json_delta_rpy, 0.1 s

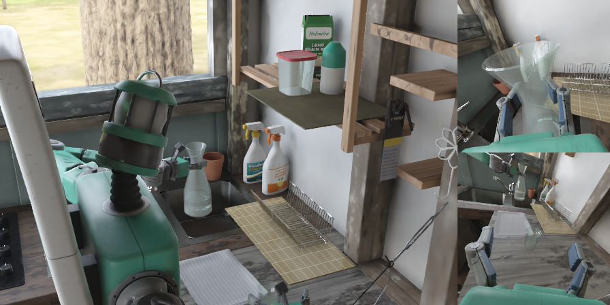R 378 -73 192, 25 95 -18, 97 -26 0, 116. L 430 634 251, 90 41 -14, 41 -91 0, 36. Base. Camera -143 -1010 1030, 35 85 -39, 92 -39 0

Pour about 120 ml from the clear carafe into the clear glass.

{"left": {"position": {"x": 8.8, "y": -18.4, "z": 0.6}, "rotation": {"roll": 0.0, "pitch": 0.0, "yaw": -3.9}, "grip": 0.01}}
